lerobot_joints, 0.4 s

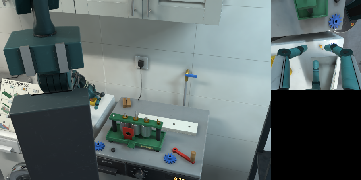R joints 4 17 101 -35 -95 -130, 491 -93 1010, 0 -1 -100, -43 90 -1, 57, tips 0 -37 153, 32 19 153, -32 18 152. Torso joints 828. Base. Camera -782 -109 1929, 83 -16 -54, -20 -98 -2
{"j1.pos": 4.1, "j2.pos": 17.4, "j3.pos": 100.8, "j4.pos": -34.7, "j5.pos": -94.9, "j6.pos": -129.9, "grip.pos": 38, "thumb_x.pos": 0.0, "thumb_y.pos": -36.6, "thumb_z.pos": 152.6, "index_x.pos": 32.1, "index_y.pos": 18.5, "index_z.pos": 152.6, "middle_x.pos": -31.6, "middle_y.pos": 18.2, "middle_z.pos": 152.1, "t1.pos": 827.6, "forward.pos": 0.0, "left.pos": 0.0, "turn_left.pos": 0.0}

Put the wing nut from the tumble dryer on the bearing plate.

{"j1.pos": -3.4, "j2.pos": 13.8, "j3.pos": 88.5, "j4.pos": -35.0, "j5.pos": -82.9, "j6.pos": -118.9, "grip.pos": 39, "thumb_x.pos": 0.0, "thumb_y.pos": -37.2, "thumb_z.pos": 152.2, "index_x.pos": 31.9, "index_y.pos": 18.7, "index_z.pos": 152.7, "middle_x.pos": -32.2, "middle_y.pos": 18.2, "middle_z.pos": 152.0, "t1.pos": 827.6, "forward.pos": 0.0, "left.pos": 0.0, "turn_left.pos": 0.0}
